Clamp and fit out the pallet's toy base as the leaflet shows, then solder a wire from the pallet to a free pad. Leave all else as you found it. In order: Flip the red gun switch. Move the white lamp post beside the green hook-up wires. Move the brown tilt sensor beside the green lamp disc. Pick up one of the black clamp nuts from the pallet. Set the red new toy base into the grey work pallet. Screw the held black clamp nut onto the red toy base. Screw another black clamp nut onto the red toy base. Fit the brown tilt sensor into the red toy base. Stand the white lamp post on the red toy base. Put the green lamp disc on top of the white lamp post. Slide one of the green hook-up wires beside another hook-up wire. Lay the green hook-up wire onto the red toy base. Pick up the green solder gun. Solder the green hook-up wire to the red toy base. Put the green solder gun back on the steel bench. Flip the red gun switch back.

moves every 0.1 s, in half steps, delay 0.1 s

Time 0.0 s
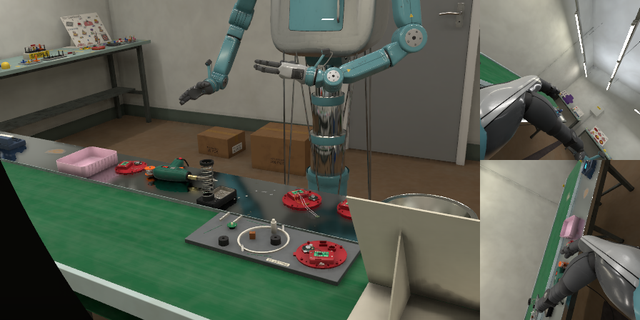C522 R446612716510483402411543484096t515488623i521606624m504606625e495550782 L518580672437487577576513564096t515512623i521394624m504394625e631566661

hold
L498500496498498499500
L496498480493494499500
L490496451481486497500e503494476
L485492417468478494500e507488458
L484486385458470490500e511482445
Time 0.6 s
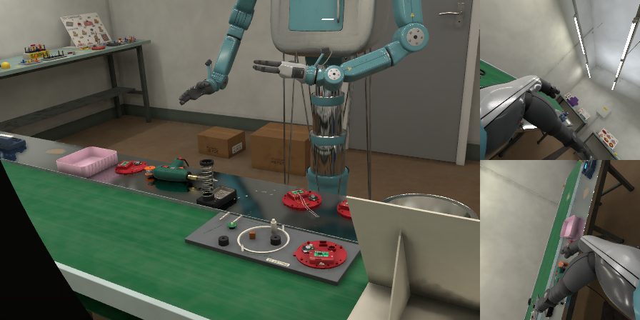C522 R446612716510483402411543484096t515488623i521606624m504606625e495550782 L517580665432495573571517568096t515512623i521394624m504394625e632565659

L485476359449464485500e513474437
L491464338442458481500e515466428
L500448324436456476500
L514434321434456472500
L527420324434456469500e522446426
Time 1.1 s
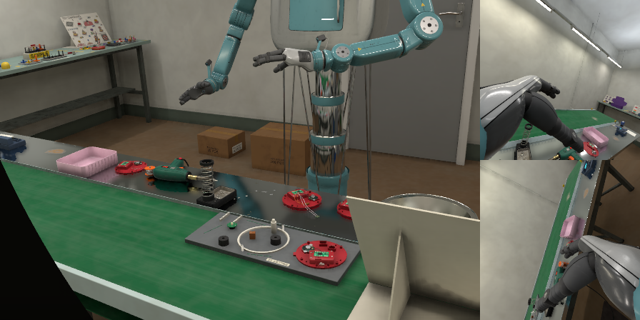C522 R446612716510483402411543484096t515488623i521606624m504606625e495550782 L514572622415539536551544574096t515512623i521394624m504394625e635557641

L540412336437460463500e524442430
L553410355442462460500e524440439
L562410378448466459500e526440449
L566414401455470460500e524442457
L563422425464476463500e522448466
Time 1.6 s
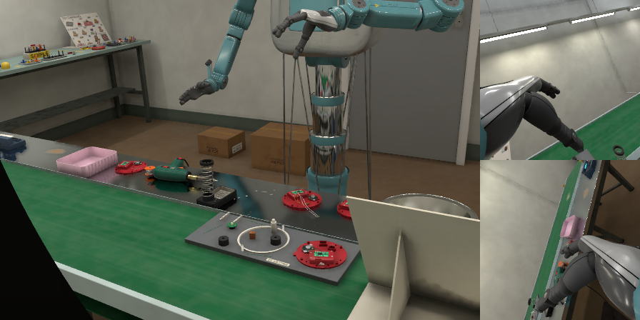C522 R446612716510483402411543484096t515488623i521606624m504606625e495550782 L528550581432570478547564560096t515512623i521394624m504394625e642541623

L556436445471482469500e518458476
L544452462479486476500e515468483
L528470477488490484500e509480489
L514486491
hold
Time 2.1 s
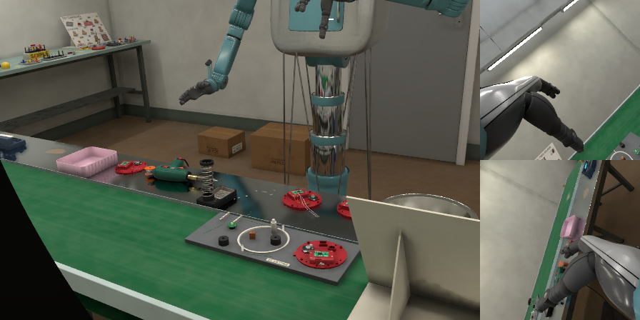C522 R446612716510483402411543484096t515488623i521606624m504606625e495550782 L541537568454577455555564554096t515512623i521394624m504394625e647531617

hold
hold
R500500494
R499500477503498503500
R497498449505494507500
R497494415506488511500
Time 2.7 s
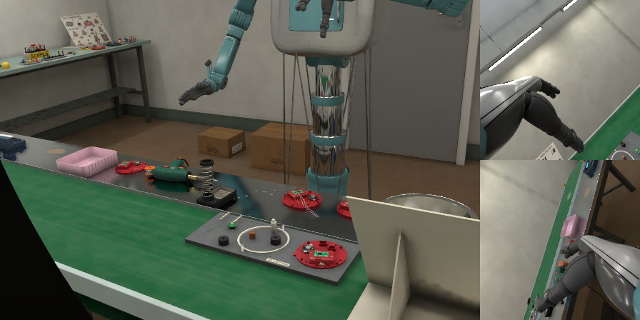C522 R446612713511485402411542483096t515488623i521606624m504606625e495550781 L541537568454577455554564554096t515512623i521394624m504394625e647531617

R497490383510484519500
R499480356513480525500e463510454
R505466334515476532500e454506449
R511450321518472540500e451504444
R518434316522470548500e451500438
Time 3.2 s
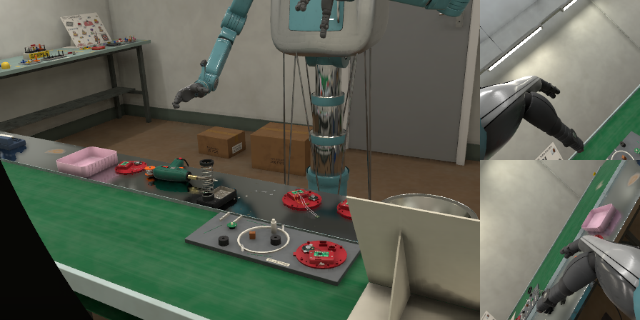C522 R447607676530499405407524470096t515488623i521606624m504606625e487553771 L541537568454577455554564554096t515512623i521394624m504394625e647531617

R527414318522470557500e446492434
R533400329523470565500e443486431
R536390347523472571500
R537380367521474577500
R536376393521476579500e443462434
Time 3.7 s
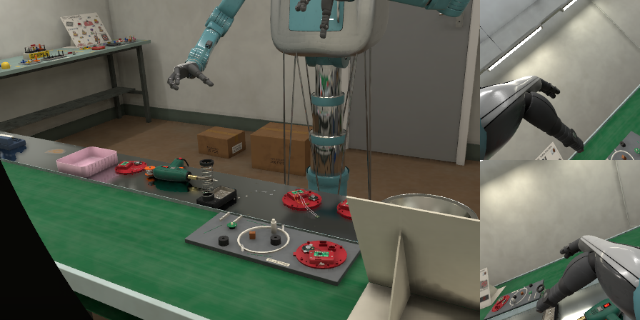C522 R456583632543540419418480447096t515488623i521606624m504606625e473551753 L541537568454577455554564554096t515512623i521394624m504394625e647531617

R533378417519482581500e448456441
R529382440518486577500e454454446
R521388458515490571500e459454453
R517398475513492567500e463456460
R512412486511496560500
